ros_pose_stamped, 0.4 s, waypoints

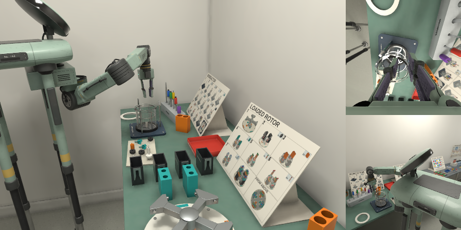R 617 -41 197, -2 -10 -99, 99 -17 0, 25. Base. Camera 2 -1361 624, 48 80 -36, 85 -52 -3
pose: {position: {x: 0.6173, y: -0.0414, z: 0.1965}, orientation: {x: 0.762, y: 0.645, z: -0.040, w: 0.034}}
gripper: {position: 0.0251}
base: {forward: 0.0000, left: 0.0000, turn_left: 0.000}

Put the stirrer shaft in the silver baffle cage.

pose: {position: {x: 0.7021, y: 0.0361, z: 0.2203}, orientation: {x: 0.647, y: 0.752, z: -0.080, w: 0.095}}
base: {forward: 0.0003, left: -0.0003, turn_left: 0.000}
